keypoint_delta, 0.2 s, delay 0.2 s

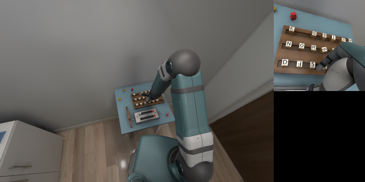R 80 806 420, -26 91 -31, 25 37 89, 22, tips 15 21 125, 15 73 125, 7 44 74. Base. Head 14 56. Camera 899, 0 83 56, 100 0 0

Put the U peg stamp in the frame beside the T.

R492501510592533557556507555t500500500i500500500m500499500
